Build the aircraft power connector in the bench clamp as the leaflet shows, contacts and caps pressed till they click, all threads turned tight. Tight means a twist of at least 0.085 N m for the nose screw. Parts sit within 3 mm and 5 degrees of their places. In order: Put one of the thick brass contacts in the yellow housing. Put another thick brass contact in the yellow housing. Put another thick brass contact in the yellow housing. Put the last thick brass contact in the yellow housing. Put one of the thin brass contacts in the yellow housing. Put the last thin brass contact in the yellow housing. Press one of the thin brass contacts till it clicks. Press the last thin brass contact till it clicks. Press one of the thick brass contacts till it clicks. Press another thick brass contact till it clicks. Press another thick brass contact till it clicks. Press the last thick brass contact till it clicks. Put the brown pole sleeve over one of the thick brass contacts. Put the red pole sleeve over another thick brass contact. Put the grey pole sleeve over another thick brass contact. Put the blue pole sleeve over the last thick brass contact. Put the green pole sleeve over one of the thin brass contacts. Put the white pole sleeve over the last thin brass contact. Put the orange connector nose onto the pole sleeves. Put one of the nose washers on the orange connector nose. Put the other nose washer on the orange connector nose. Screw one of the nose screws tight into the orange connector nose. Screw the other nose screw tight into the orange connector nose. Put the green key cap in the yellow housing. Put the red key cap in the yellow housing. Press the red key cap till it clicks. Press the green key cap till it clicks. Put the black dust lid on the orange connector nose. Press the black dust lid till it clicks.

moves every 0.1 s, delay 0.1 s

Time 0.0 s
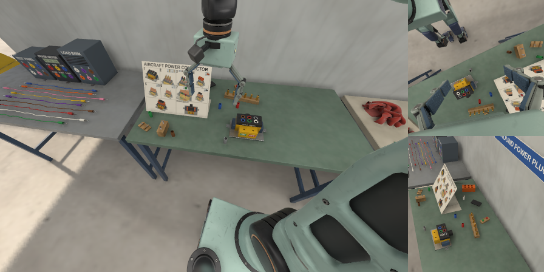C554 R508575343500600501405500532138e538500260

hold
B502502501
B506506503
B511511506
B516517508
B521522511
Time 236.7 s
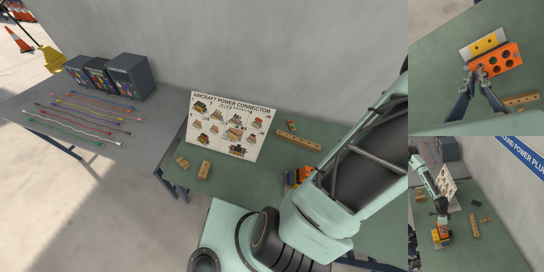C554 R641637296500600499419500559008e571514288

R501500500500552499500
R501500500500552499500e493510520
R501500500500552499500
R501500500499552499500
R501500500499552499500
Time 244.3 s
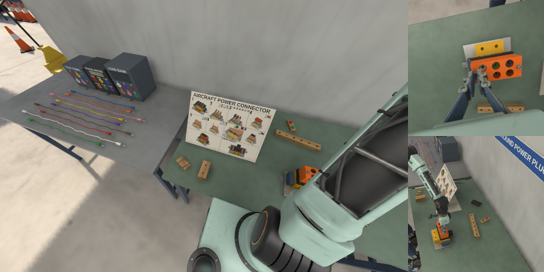C554 R641638296500600499405501532008e572513285

R500499501499551500500e492507518
R500499501499552500500
R500499501500552499500
R500499501500551499500e491509518
R500499501500552499500
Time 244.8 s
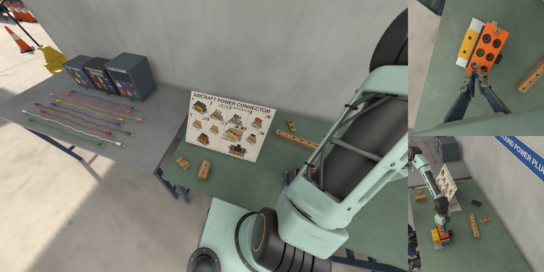C554 R641638296500600499474501596008e568517294

R500499501500552499500
R500499501500552499500
R500498501500551500500e493515521
R501498501500551500500
R501498501500552499500
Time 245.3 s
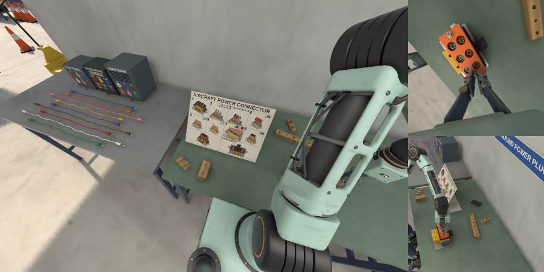C554 R640637296500600499565501576008e564524305

R501498501500552499500
R501498501500552499500e493518519
R501498501500552499500
R501498501499552499500
R501498501500552499500
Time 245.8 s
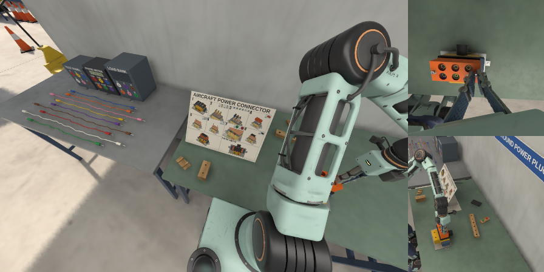C554 R640637296500600499599500490008e562533315

R501498501500552498500e494519516
R501498501500552499500
R501498501500552499500
R501498501500552499500e496520513
R501498501500552499500
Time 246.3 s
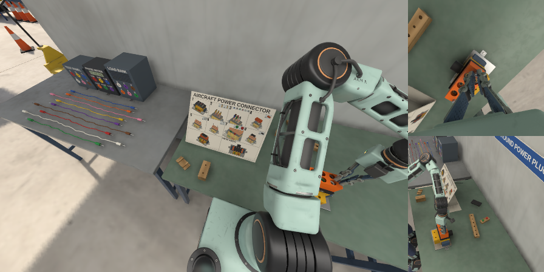C554 R640638296500600499548499412008e560543322

R501498501500541499500
R501498501500520500500
hold
hold
R501498501501500500510
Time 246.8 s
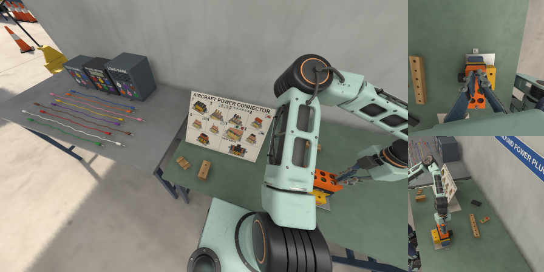C554 R640638296500600498493498400008e559550326

R501498501501500500508
hold
R501498501500499499500
R500500498500496500500
R499501499500477500500
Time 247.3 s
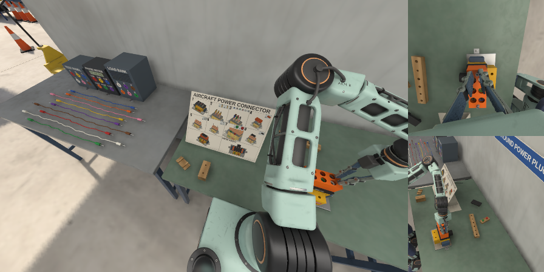C554 R641637297501600499492499400017e559549326

R499500499500458500500e501488493
R499500499500448500500
R500501500499447501500
R500500500499447501500
R500499500500446500500e502480486
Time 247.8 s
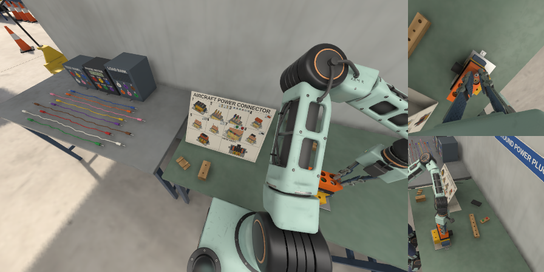C554 R641637297500600499560499420017e560542322

R500499499501446500500
R500500499500447500500
R500500500500447500500
R499500501500446501500e504483483
R500500500500446501500
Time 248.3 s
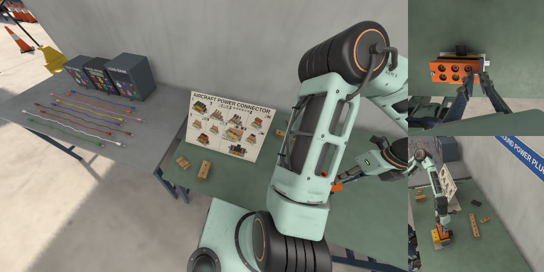C554 R641637297501600499600499507017e562531313

R500500500500447500500
R500499499500447500500
R499500500500446500500e506486482
R500500500500447500500
R500500500500447501500
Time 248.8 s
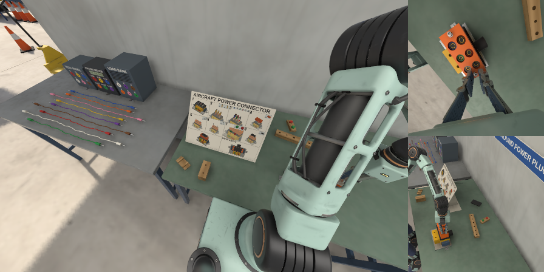C554 R641637297501600499548501588017e565522303

R500499500500447501500
R500500500500447500500
R499500500500447500500e506492484
R500500499500447501500
R500500500500447501500
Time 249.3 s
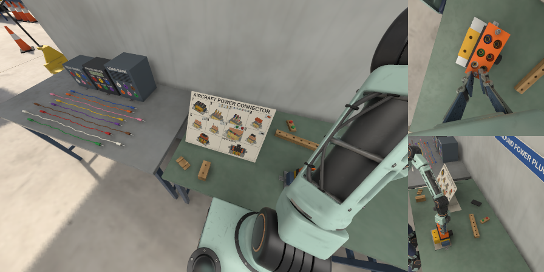C554 R641637297501600499452501588017e569516292

R500500500500447501500
R500499500500447500500
R500500500500447500500
R500500500500447501500e505497488
R500500500500446501500
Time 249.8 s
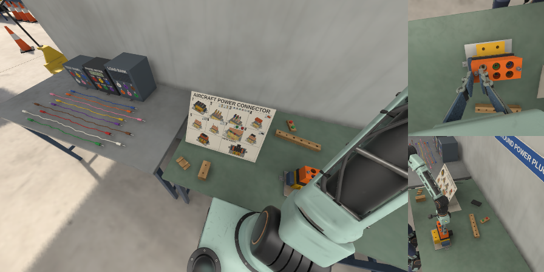C554 R641637297501600499400501508017e573513283

R500500500500447501500
R500500499500451501500
R500500500501469500500
R500500501501489500500
hold
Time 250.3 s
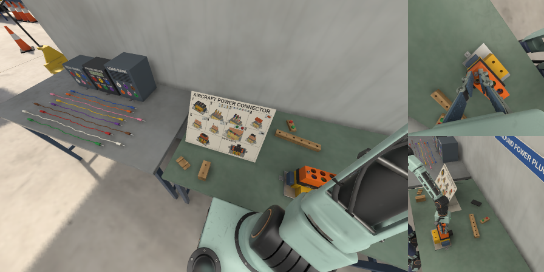C554 R641637296500600499429499429017e575511277

R500500500
R500500499500500500483
hold
R500500500
hold
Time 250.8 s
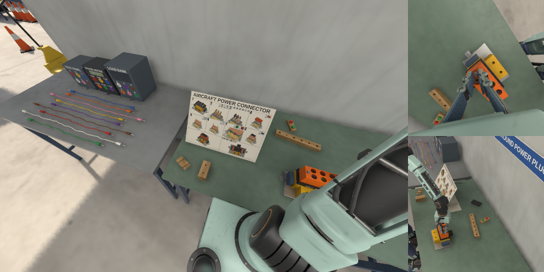C554 R641637297500600499431500428010e576511277

hold
hold
R500500500500504500500
R500500500500522500500
R500500500500541499500e495502512
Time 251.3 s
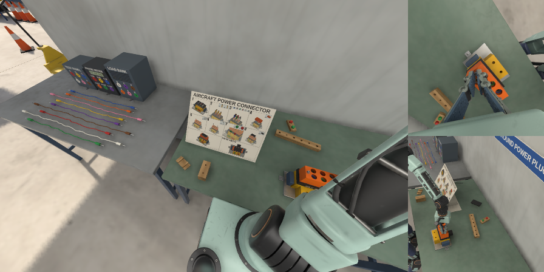C554 R641637297500600499429500430007e576511277

R500500500500550499500
R500500500499552500500
R500500500499552500500
R500500500499551499500
R500500500500552499500e492506516
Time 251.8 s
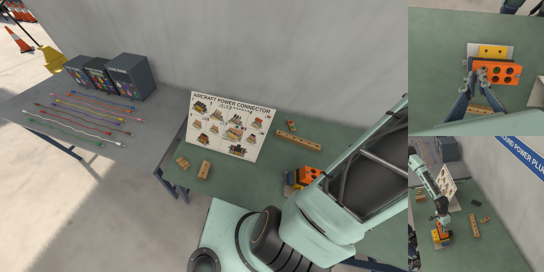C554 R641637296500600499400500509007e573513284

R500500500500552499500
R500500500500552500500
R500500500500552500500
R500500501499552499500e493509519
R500500501499552499500
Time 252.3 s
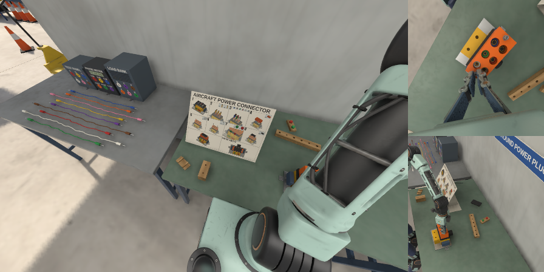C554 R641637296500600499452501588007e569516292

R500500501500552499500e492511521
R500500500500552499500
R500500501500552499500
R500500501500552500500
R500500501500552500500e493516521
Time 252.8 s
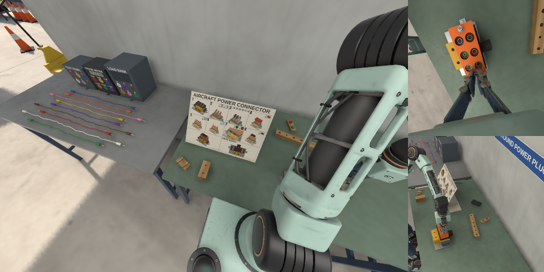C554 R641637296500600499545501589007e565522302

R500500501500552499500
R500500501500552499500
R501500501500552500500e494519519
R501500501500552500500
R501500501499550499500
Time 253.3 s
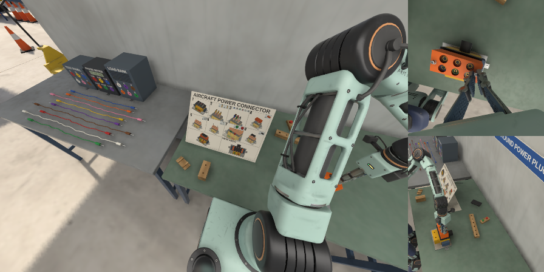C554 R641637296500600499599500514008e562530312

R501500500500532499500
R500500500500511500500
hold
hold
hold
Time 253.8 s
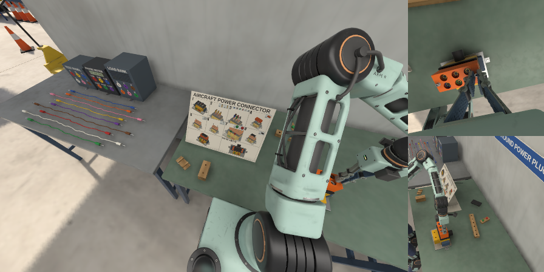C554 R641637297500600499595499467008e561535316

R500500499500515500500
R500500499500529500500e498513511
R500500500500535500500
R500500500499532500500
R500500500500520500500
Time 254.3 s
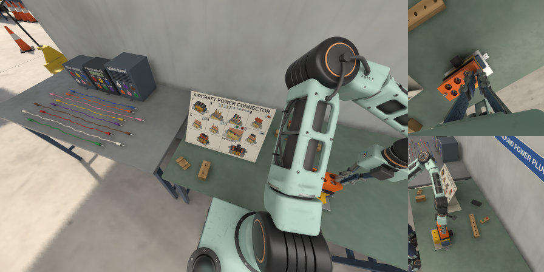C554 R641637296500600499574499433008e560539320

hold
R500500500500502500500
hold
hold
R500500500500522500500
R500500500500544499500e497518512
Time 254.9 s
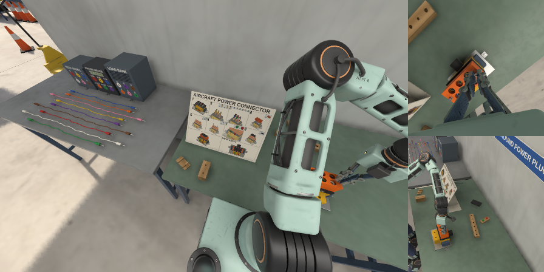C554 R641637297500600499566499425008e560541321

R500500501500552499500
R500500501500549500500
R499500501500531500500
R499500501500512500500
hold
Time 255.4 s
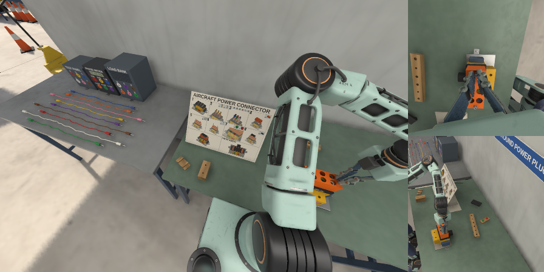C554 R641637296501600499495499400008e559549326

hold
R499500501500499501526
hold
hold
hold
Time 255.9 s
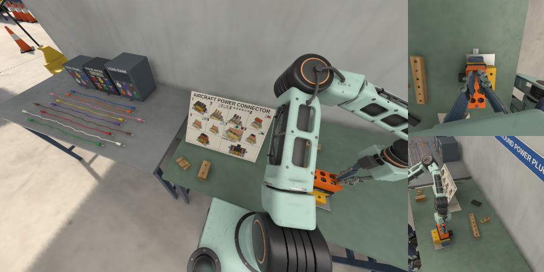C554 R641637296500600499493499400015e559549326

hold
hold
hold
R500496500
R500492500500496500500
R500494500500477500500e498492496
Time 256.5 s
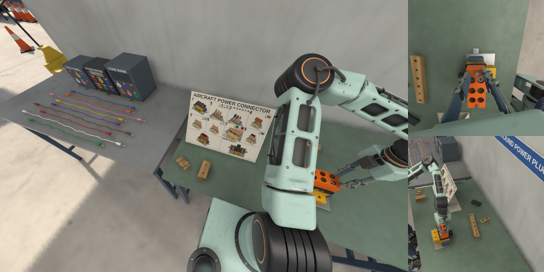C554 R641637296500600499493499400034e559549326

R500498500500456500500e499486492
R500500500500447500500
R500500500500445500500
R500500500500444500500e502480486
R500500500500443501500
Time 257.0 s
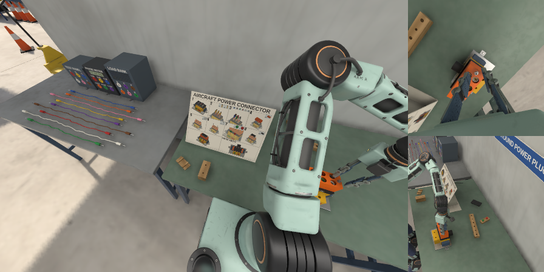C554 R641635297501600499562499422034e559540321

R500500500500444501500
R500500500500444500500e503480483
R500500500500445500500
R499500500500444500500
R500499500500444501500
